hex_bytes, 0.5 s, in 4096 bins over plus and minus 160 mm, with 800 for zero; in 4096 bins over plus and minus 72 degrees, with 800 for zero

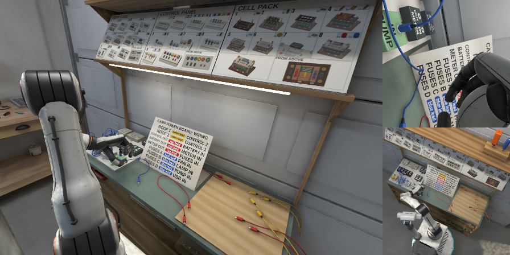R -291 544 763, 70 72 -7, 30 -20 93, 9, tips 24 45 155, 25 89 156, 9 61 105, -14 57 93, -30 56 85. Base. Camera 662, 3 40 91, 100 -6 0

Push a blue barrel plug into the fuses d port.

6EE754993A548558ECEF9800800800800800800800800800800800800800800800800800800
